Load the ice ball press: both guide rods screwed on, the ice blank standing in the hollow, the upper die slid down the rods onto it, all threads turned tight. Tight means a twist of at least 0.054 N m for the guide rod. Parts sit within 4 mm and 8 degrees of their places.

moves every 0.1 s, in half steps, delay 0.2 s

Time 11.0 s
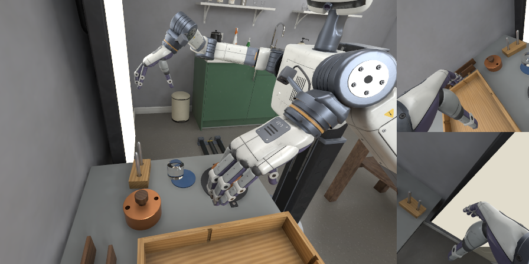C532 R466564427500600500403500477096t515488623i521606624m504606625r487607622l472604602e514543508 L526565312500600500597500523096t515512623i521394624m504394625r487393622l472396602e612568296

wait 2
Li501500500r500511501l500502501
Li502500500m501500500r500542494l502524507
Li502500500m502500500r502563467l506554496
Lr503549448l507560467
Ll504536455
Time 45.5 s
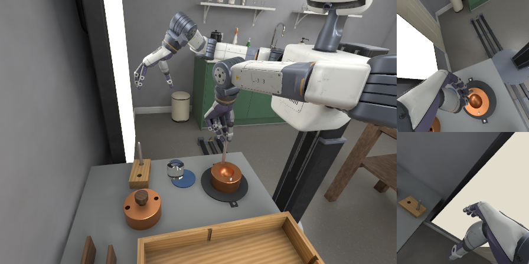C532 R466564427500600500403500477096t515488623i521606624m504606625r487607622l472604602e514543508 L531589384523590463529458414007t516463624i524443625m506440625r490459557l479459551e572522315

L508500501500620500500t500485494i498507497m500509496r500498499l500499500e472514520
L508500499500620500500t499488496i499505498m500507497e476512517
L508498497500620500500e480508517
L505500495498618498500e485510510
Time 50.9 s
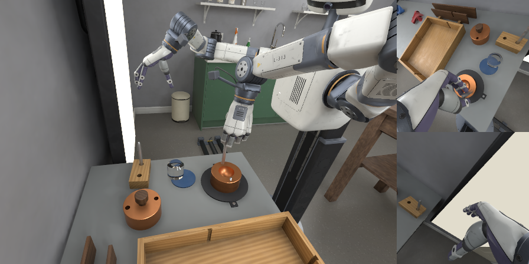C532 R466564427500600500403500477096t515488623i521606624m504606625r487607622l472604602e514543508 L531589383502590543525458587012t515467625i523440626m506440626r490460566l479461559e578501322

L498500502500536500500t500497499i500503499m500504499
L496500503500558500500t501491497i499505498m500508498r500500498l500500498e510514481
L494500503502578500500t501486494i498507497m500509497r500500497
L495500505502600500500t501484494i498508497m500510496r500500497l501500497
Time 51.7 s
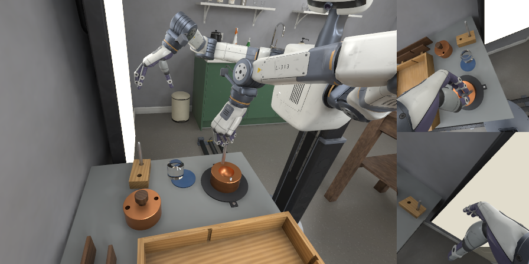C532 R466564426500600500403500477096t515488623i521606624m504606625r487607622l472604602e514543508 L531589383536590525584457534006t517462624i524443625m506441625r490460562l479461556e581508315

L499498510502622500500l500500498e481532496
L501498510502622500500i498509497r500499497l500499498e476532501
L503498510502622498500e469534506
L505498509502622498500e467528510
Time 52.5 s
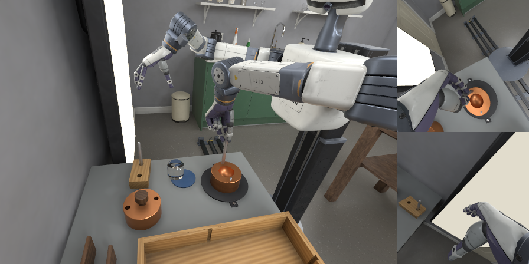C532 R465564427500600500403500477096t515488623i521606624m504606625r487607622l472604602e514543508 L531589383519590461520458412006t517463624i524443625m506441625r490459557l478459552e572521315

L510498501500624498500e470516520
L508498499500622500500e476510519
L508498497498622500500e480508517
L507498495498620500500e485506512
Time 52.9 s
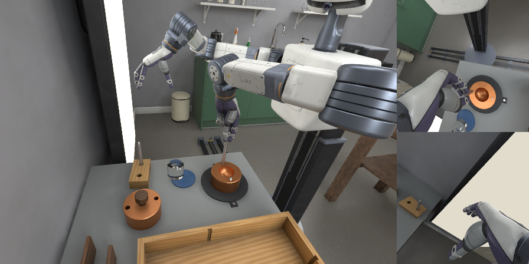C532 R466564427500600500403500477096t515488623i521606624m504606625r487607622l472604602e514543508 L531589384483590461445458428006t517463624i524443625m506441625r490457556l478458551e566526319

L505498493498622500500e491506507
L503498494498620500500
L501500492498620500500e501506496
L499500494500600500500t499486494i498508497m500509496e505500495
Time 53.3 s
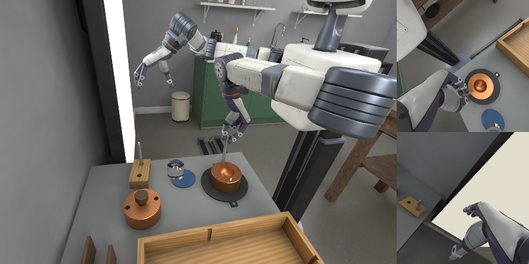C532 R466564427500600500403500477096t515488623i521606624m504606625r487607622l472604602e514543508 L531589384459590488409458494006t517463624i524443625m506441626r490457556l478458551e563527321

L499498496500572500500t498488496i498506498m500507497
L500498498498542502500
Lt498488496
hold
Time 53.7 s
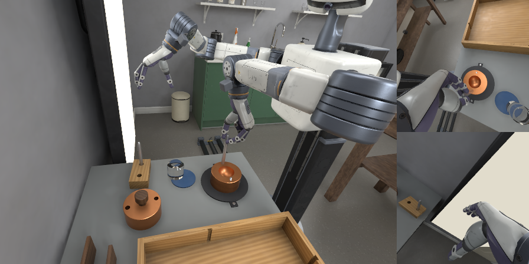C532 R466564427500600500403500477096t515488623i521606624m504606625r487607622l472604602e514543508 L531589384460591514424458549006t516463624i524443626m506441625r490457556l478458551e564528319

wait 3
L498498500
L498498500500500500500
hold
Lt499486495i498508497m500509496
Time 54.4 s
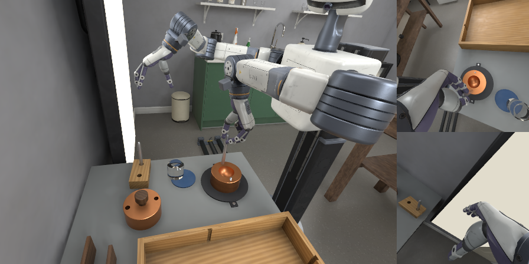C532 R466564427500600500403500477096t515488623i521606624m504606625r487607622l472604602e514543508 L531589384460590515425458552006t516463624i524443626m505441626r490457556l478458551e564528319

Lt499484494
Lt499483493i498510496m500511495
Lt499491497i499505498m500505498
L500498502500496502500t500501500i500499500m501500500
L500498502500490502500t500502500i500498500m500498500
L500498502500480502500t500504500i500496500m500496500
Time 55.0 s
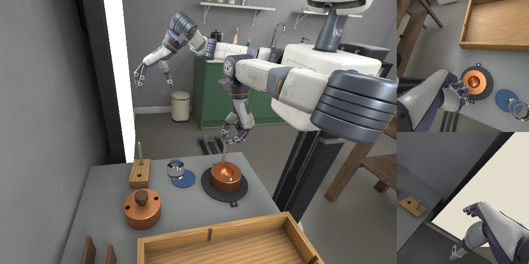C532 R466564427500600500403500477096t515488623i521606624m504606625r487607622l472604602e514543508 L531589384460591515425459551007t516463624i524442625m505441626r490457556l478458551e564528319

L500500502500462500500t500504500i500496500m500496500
L501500504500440500500e495494507
L501500506500418500500t500502500m500499500r500501502l500501501
L499500506500400500500t500502500r500502504l500501502e499490504
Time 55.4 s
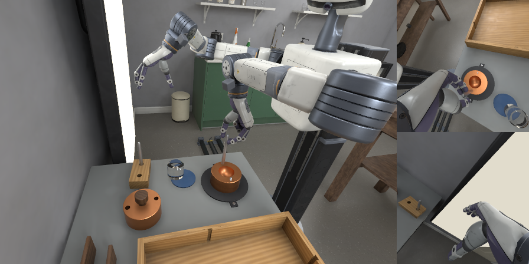C532 R466564427500600500403500477096t515488623i521606624m504606625r487607622l472604602e514543508 L531589384457590507416458535016t516467624i524437626m505436626r490457556l478458551e563528320

L499502506500390500500m501501499r500503505l501502505
L497500504500386500500t499501500r500501506l501501503
L497500504500384500500l501501505e511494490
L494500503500384500500r500500504
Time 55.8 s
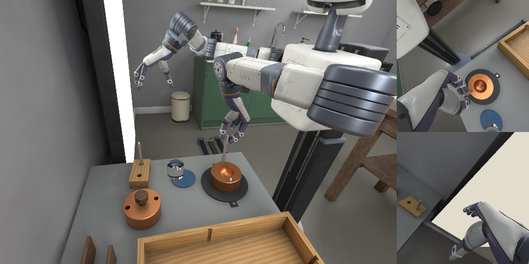C532 R466564427500600500403500477096t515488623i521606624m504606625r487607622l472604602e514543508 L531589384463590477414458473018t516469624i524437626m506437625r490460560l478460554e563527321

L494500501500386500500r500500502l501501503e522488483
L494500501500386502500r500500502l500500501
L494500499500386502500l500500501e530484480
L494498499500386500500l500500501
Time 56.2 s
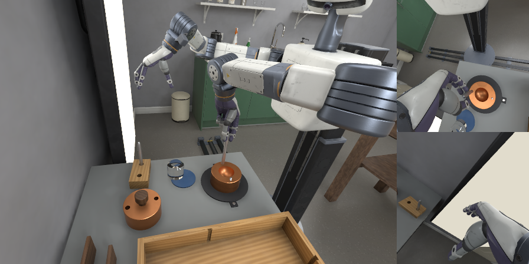C532 R466564427500600500403500477096t515488623i521606624m504606625r487607622l472604602e514543508 L531589384492590457461458418018t515469624i524437626m506437625r490459565l479461559e565525319

L494498497500386500500e532480482
L496500497500386500500
L497500494500388502500e534474485
L497500494500386500500
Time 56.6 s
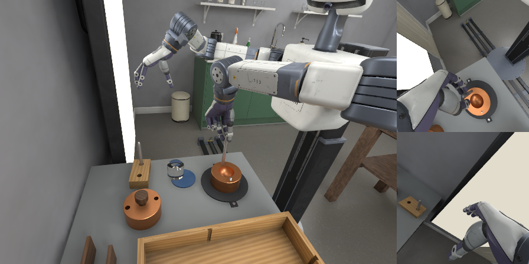C532 R466564427500600500403500477096t515488623i521606624m504606625r487607622l472604602e514543508 L531589384525590464533457416018t515469624i524437626m506437625r490459566l479461560e571522315

L497500494500384500500e531466494
L499500494500386500500
L501500494498386500500
L503500496498386500500e513464510
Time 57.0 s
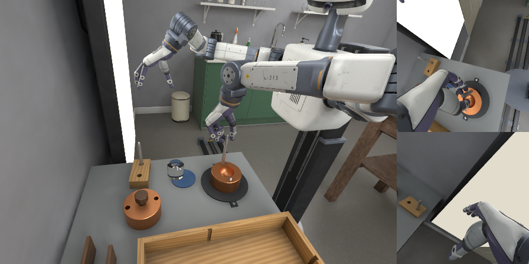C532 R466564427500600500403500477096t515488623i521606624m504606625r487607622l472604602e514543508 L531589384543590494584457466018t515469624i524437626m506437625r490459566l479461560e578517313

L503500496500386500500
L503500496500384500500e501460524
L503500496500386500500
L506500497500384500500e487460536
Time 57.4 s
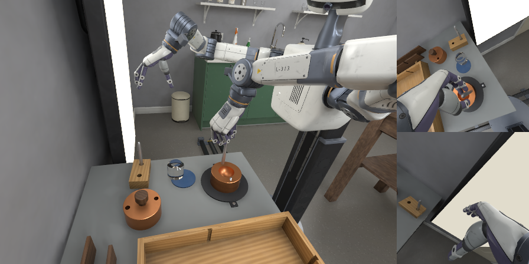C532 R466564427500600500403500477096t515488623i521606624m504606625r487607622l472604602e514543508 L531589384534590527583458536018t515469624i524437626m506437625r490459566l479461560e581510314

L506500499500394500500
L504500499498412500500
L502500500500440498500
L500500500500470498500
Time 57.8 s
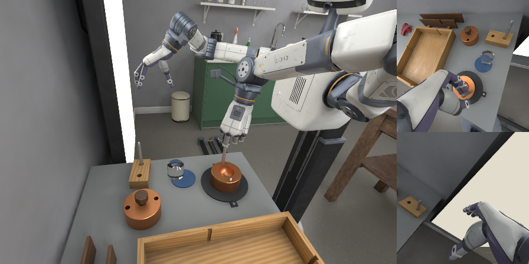C532 R466564427500600500403500477096t515488623i521606624m504606625r487607622l472604602e514543508 L531589384506590543534458584018t515469624i524437626m506437625r490459566l479461560e579502320

hold
hold
hold
hold
hold
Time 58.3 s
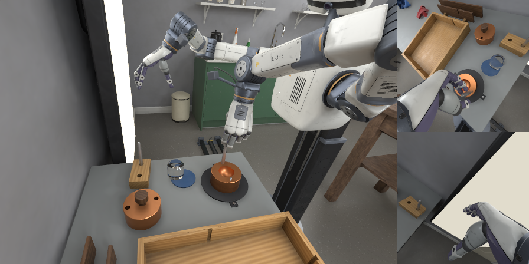C532 R466564427500600500403500477096t515488623i521606624m504606625r487607622l472604602e514543508 L531589384498590543517458589018t515469624i524437626m506437625r490459566l479461560e577500323

hold
L500502500
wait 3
Lt500496500i500507499m500504500
L502500500500502500500
L502500500500506500500t500496500m500499500
L500500500500510500500t500496500i499500500
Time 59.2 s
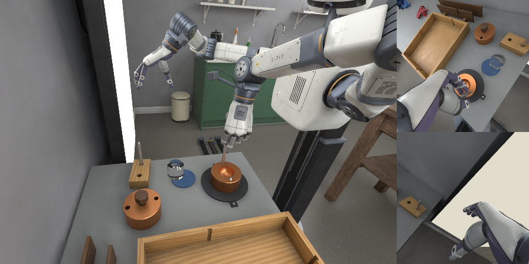C532 R466564427500600500403500477096t515488623i521606624m504606625r487607622l472604602e514543508 L531589384498590543517458589014t515467624i524440625m506438625r490459566l479461560e577501323

L498500500500520500500e507500495
L498500500500534500500
L496500501500558500500t501496498i499504499m500503499r500500499l500500499
L496500501502580500500t501493497i499506498m500505498r500500497l500500497
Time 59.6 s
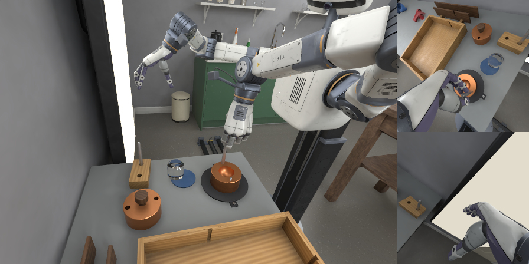C532 R466564427500600500403500477096t515488623i521606624m504606625r487607622l472604602e514543508 L531589384502590543524458588011t515464624i524441625m506436625r490459566l479461560e578501322

L494500501502598500500l501500497e514530468
L494500503500608502500t500492497i499506498r500500497
L497498506500612502500t500489496i499506498m500505498r500500497l501499498
L497498506500614500500t500488496i499506498l500500498e499534480
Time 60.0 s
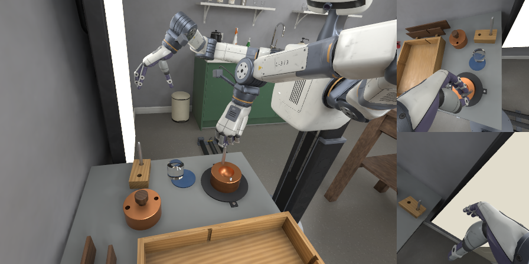C532 R466564427500600500403500477096t515488623i521606624m504606625r487607622l472604602e514543508 L531589383524590537564457564008t516463624i523442625m506438624r490459564l479461557e580506317

L497500506502616500500t500489497m499506498r500500497l500500498
L499500506502616500500l500500498e487532492
L501498506502616500500r500499497l500499498
L501500506500616500500
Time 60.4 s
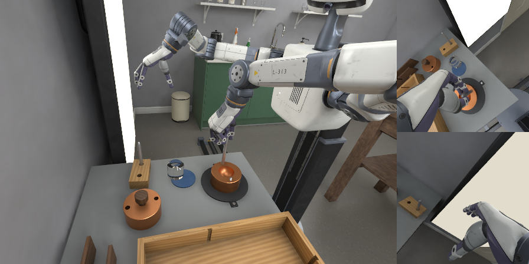C532 R466564427500600500403500477096t515488623i521606624m504606625r487607622l472604602e514543508 L531589384543590505590458488007t515463624i523443625m506438624r490460560l479460554e579514313

L501500506500616500500e469528508
L503500506500616500500t500489496r500499498l500499498
L505500505500614500500t500487495i499506498m500507497
L504500503500616500500t500485494i499507498e468520518
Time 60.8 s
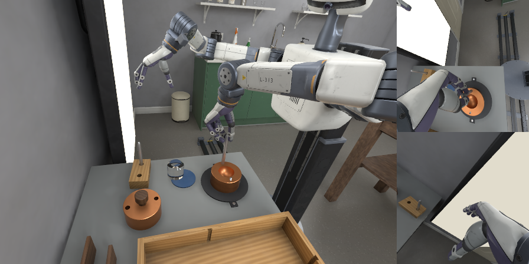C532 R466564427500600500403500477096t515488623i521606624m504606625r487607622l472604602e514543508 L531589383536590475560457432007t515463624i523443625m505438625r490459558l479459553e575519313

L506500503500616500500t500483493i499507497m500508496r499499499
L506498503500614498500t500485494m500507497e470512520
L506500501500616498500t500484494m500508497
L506498501500614500500i498505498e476508519
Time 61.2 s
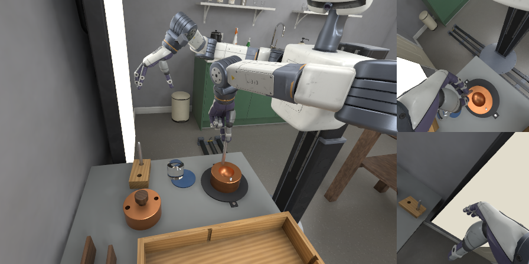C532 R466564427500600500403500477096t515488623i521606624m504606625r487607622l472604602e514543508 L531589383506590457493458410006t515462624i524444625m505438624r490458556l478458551e569524316

L506498499498616500500
L506500499498616500500e484504514
L506500497498614500500
L505498495498616500500t497484494i499507498m501507497e495502505
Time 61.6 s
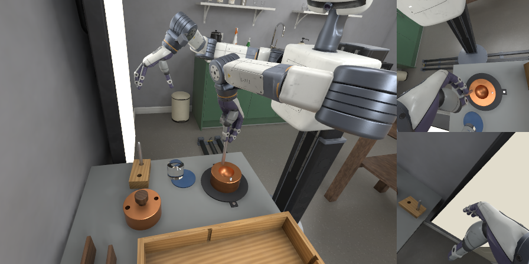C532 R466564427500600500403500477096t515488623i521606624m504606625r487607622l472604602e514543508 L531589383473590466429458443006t516462624i523444624m505439625r490457556l478458551e564526320

L503500496498616500500
L501500494498612500500t494484493i499508497m501504498e503502496
L501500494498594500500t498484493
L501500496498572500500
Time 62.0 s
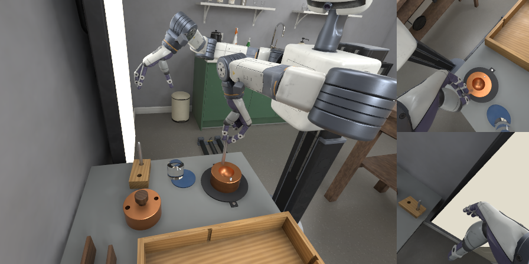C532 R466564427500600500403500477096t515488623i521606624m504606625r487607622l472604602e514543508 L531589384457590497410458513004t520461624i524442625m505442623r490457556l478458551e563528320

L501500496498542500500
hold
hold
Lt494488495i497510497m501502499
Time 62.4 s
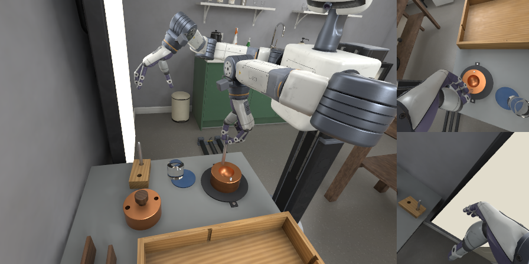C532 R465564427500600500403500477096t515488623i521606624m504606625r487607622l472604602e514543508 L531590384462590519429458556001t523459622i524442625m505444623r490457556l478458551e564529319

L504498497
L504498497498498502500t497494498i499505499m500501500
L502498498498496502500t500499500i501500500m500500499
L502500500498490502500t500502500i501498500m500497500
L502500500496480503500t499503500i500497500m500496500
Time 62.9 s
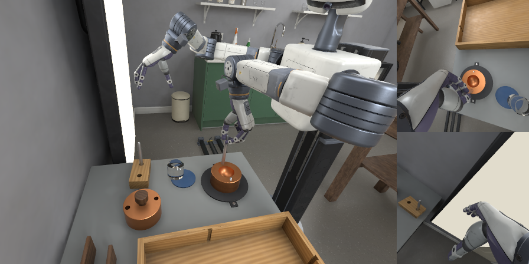C532 R465564427500600500403500477096t515488623i521606624m504606625r487607622l472604602e514543508 L531589384462591519429458557002t524459623i524442625m505444623r490457556l478458551e564529319

L502500502494460503500e492486513
L501500504490436503500
L499498508488416504500m500501500
L499500508488404502500t500499499e481488525
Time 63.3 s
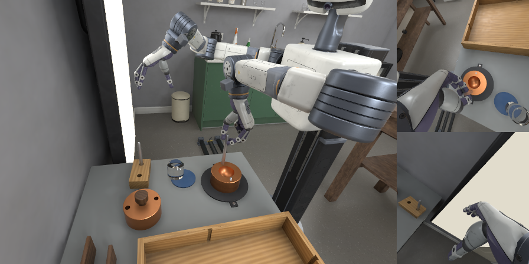C532 R466564427500600500403500477096t515488623i521606624m504606625r487607622l472604602e514543508 L531590384458590508419459542009t523463623i525439625m505440623r490457556l478458551e563528320

L497500508490396499500e485488522
L495500507490394497500t500498499e490494513
L493500505491392495500
L492500503491394495500e500494502
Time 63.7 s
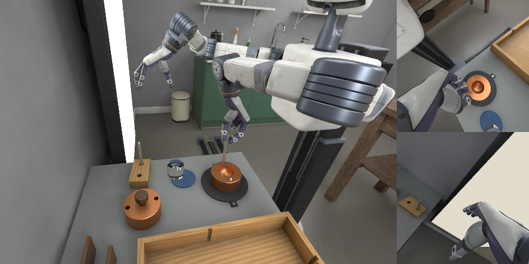C532 R466564427500600500403500477096t515488623i521606624m504606625r487607622l472604602e514543508 L531589384465589472410460484009t523464623i525439625m505441623r490457556l478458551e559525325

L492500501493394493500t500497499e507494493
L492500499493394493500e514496484
L494500497497394490500e521502475
L493500495499394490500
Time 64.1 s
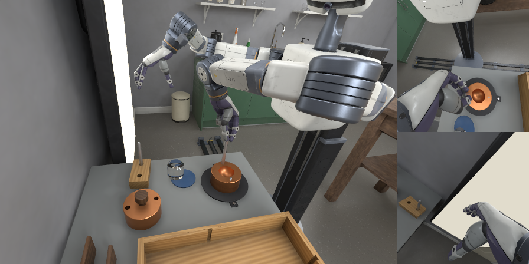C532 R466564427500600500403500477096t515488623i521606624m504606625r487607622l472604602e514543508 L531589384500588452443461428009t523463622i525439625m505440623r490457556l478458551e559525326

L493502493501392490500t501497499m500502499e539500460
L495502491501394490500e545500458
L497500490503394490500m500503499e556496452
L499500490505394491500t501496499e566496449
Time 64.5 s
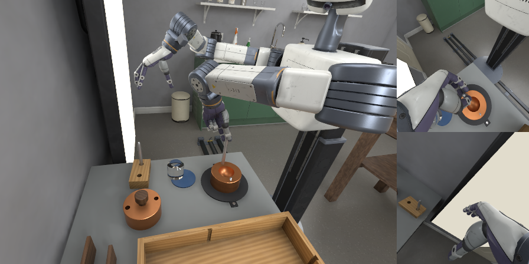C532 R466564427500600500403500477096t515488623i521606624m504606625r487607622l472604602e514543508 L531590384539586467505462408010t523464623i525439625m505439624r490457556l478458551e564525320

L500500488505394493500t501495499m500505498e574492450
L502502488507394493500e580490453
L505502489509394495500t501495499m500506498e585488456
L507502491510398497500m500507497e584484465
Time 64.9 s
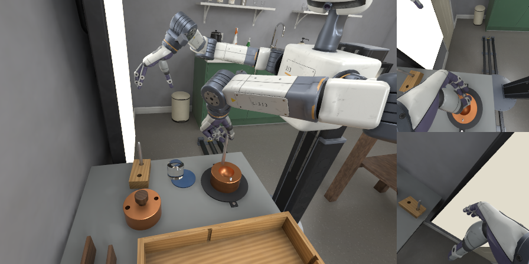C532 R466564427500600500403500477096t515488623i521606624m504606625r487607622l472604602e514543508 L531589383555583507565463434010t523464623i525439625m505438624r490457556l478458551e577524310

L509500493508402499500e577490472
L509502495508416499500m500508497e563512473
L508500497508438499500t502494498e543526478
L504500497506466499500m499510496
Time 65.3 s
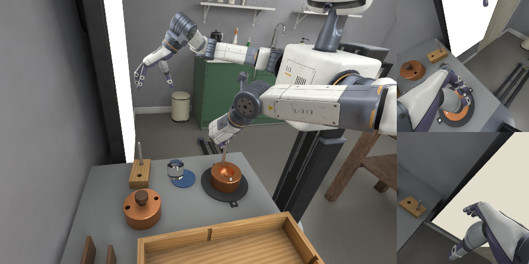C532 R466564427500600500403500477096t515488623i521606624m504606625r487607622l472604602e514543508 L531589383536580547593464490010t523463623i525439625m506438624r490457556l478458551e594522302

hold
Lm499511495
Lt502494497
Lt493501500i499505500m501503499r500502510l501502508
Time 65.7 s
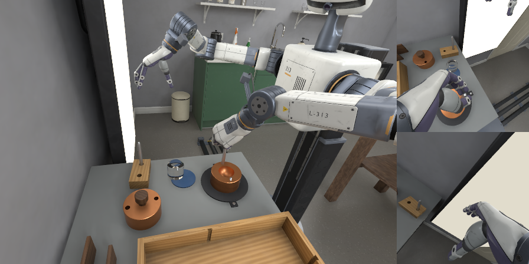C532 R466564427500600500403500477096t515488623i521606624m504606625r487607622l472604602e514543508 L531589383525578557593465508010t523464623i525439625m505438624r490457556l478458551e600526299

L504502499t492504501m502499500l501503509
L504502497498502498500t493504501i499506500m501498501
L502502500498506500500i500506500l500500502
L500502500500512500500t500497500i499503499m500501500
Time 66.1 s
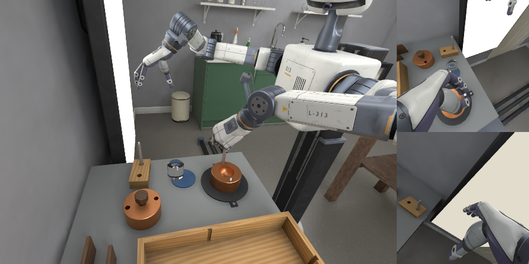C532 R466564427500600500403500477096t515488623i521606624m504606625r487607622l472604602e514543508 L531589383525578557593464508011t517466624i524443626m506437624r490460565l479461559e600526299

L498502500500522500500t501487496i498507496m500506497r500500498l500499498
L498500500500534500500t502478492i497511495m500510496r500500497l501500497
L496500503500546500500t502479492i497512495m500511496l501500497
L496498503500556500500t502481492r500500497l501499497
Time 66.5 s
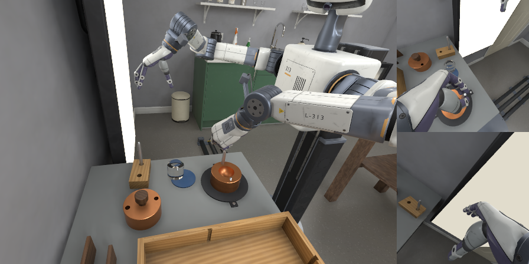C532 R466564427500600500403500477096t515488623i521606624m504606625r487607622l472604602e514543508 L531590383533579552593464494007t516463623i524445625m506437624r490459564l479461558e598527300

L496498503500562500500t502480492i498512495m499512496r500500497
L496500503500562498500l500500498e446510519
L499500504502562498500t500479491m500511496r500499497l500500498
L499500504502562498500
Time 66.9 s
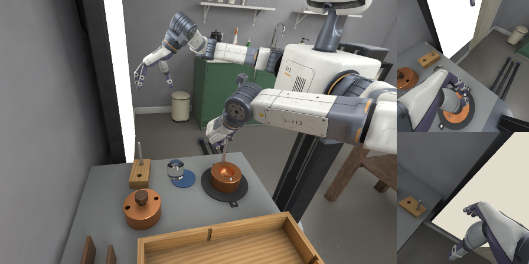C532 R465564427500600500403500477096t515488623i521606624m504606625r487607622l472604602e514543508 L531590383549579537586465463006t517463623i524446625m506438624r490459561l479460555e591529301

L499498504502562498500i497509497r500499497l500499498e441508530
L499498504500562498500
L498498502500558500500
L498498502500548500500t498479490i498508496r500499499l500499499
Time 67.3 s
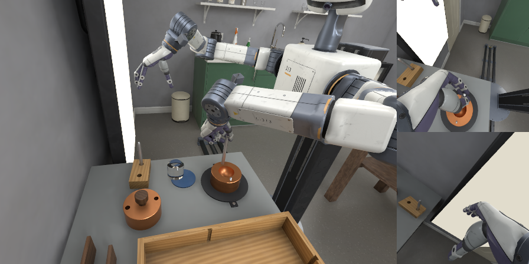C532 R466564427500600500403500477096t515488623i521606624m504606625r487607622l472604602e514543508 L531590383560579513562465430005t518463623i524448625m506438624r490458558l478459552e580531306

L498498500500530498500
hold
L497498496t497479491i498506497r500499499
hold
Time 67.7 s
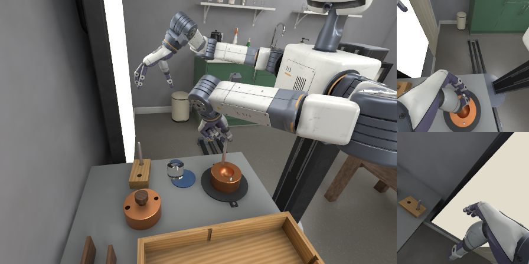C532 R466564427500600500403500477096t515488623i521606624m504606625r487607622l472604602e514543508 L531590384561579496540465415004t518463623i523449624m506438624r490458557l478458551e572533312

hold
Lt498488496i500503499m500507498
L497496496t500499500i500501500m500501500
Lt500502500i500498500m500498500
Lt500504500i500497500m500496500
Lt499506500i501490500m500494500r500501502l500501501
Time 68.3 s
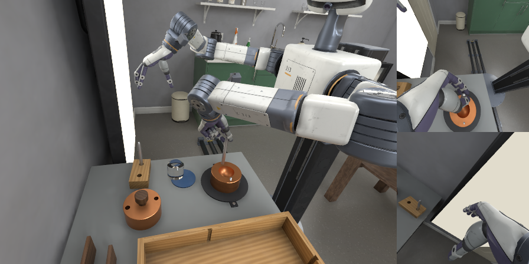C532 R466564427500600500403500477096t515488623i521606624m504606625r487607622l472604602e514543508 L531590383561579496540465415007t518464624i523446625m506437625r490457556l478458551e571533312

Lt498506500i500490500m500495500r500500504l500502504
Li500491500m500499500r500501504l501503504
L500490500t498500501i500499501m500505501r500503504l501501505e500490502
L500472500t499499501r500502504e504480501
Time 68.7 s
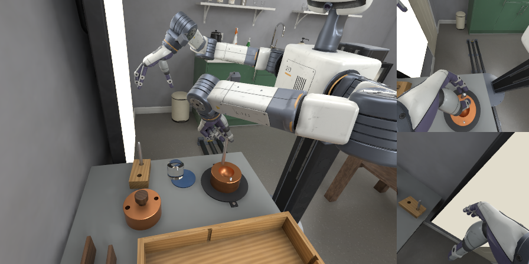C532 R466564427500600500403500477096t515488623i521606624m504606625r487607622l472604602e514543508 L531589383562579496540464415021t517470624i524436625m507431625r490457559l478460554e571533312

L490452501501498504500r500501505l500499503
L474438501501496508500l500500502
L439446500500492516500
L401472499499486524500t499500500e477486523
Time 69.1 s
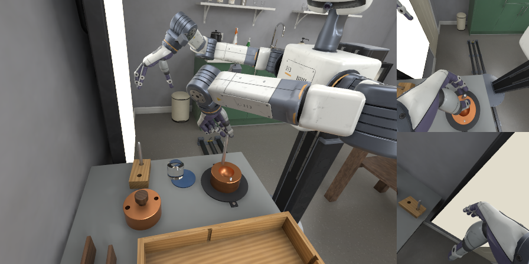C532 R466564427500600500403500477096t515488623i521606624m504606625r487607622l472604602e514543508 L529583383560580497541465416018t516469625i524436626m506436626r490460565l478460558e572530312

L375496499498480533500e468490531
L363506498499478536500l501500501e464496533
L361512498497478539500e460504536
L363518500495478539500e461508538
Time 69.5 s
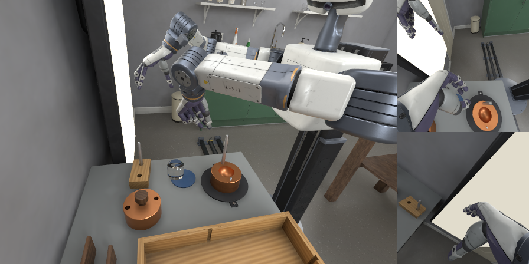C532 R466564427500600500403500477096t515488623i521606624m504606625r487607622l472604602e514543508 L508578383545589502555474421018t515469625i524437626m506437626r490460566l478461559e567526317

L363526500493478539500e455510544
L363534500493480537500e454516548
L373540501493480535500
L395544502492482531500
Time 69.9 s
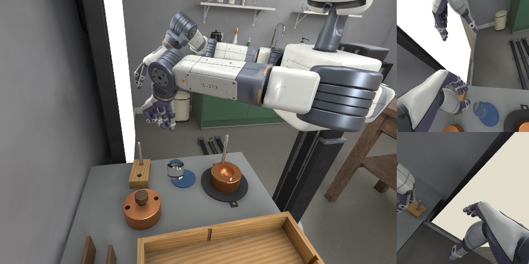C532 R466564427500600500403500477096t515488623i521606624m504606625r487607622l472604602e514543508 L479582383520598504572488431018t515469625i524437626m506437626r490460566l479461560e559528325

L425546500493486525500
L460546499
L486536498
hold
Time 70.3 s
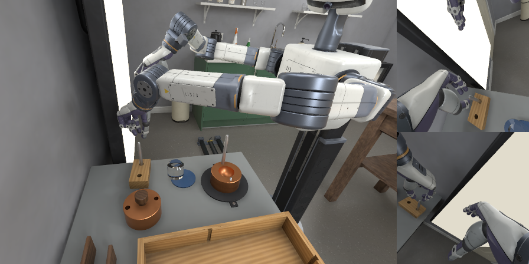C532 R466564427500600500403500477096t515488623i521606624m504606625r487607622l472604602e514543508 L459590384501600500580499440018t515469625i524437626m506437626r490460566l479461560e551533334

hold
L500500502
hold
hold
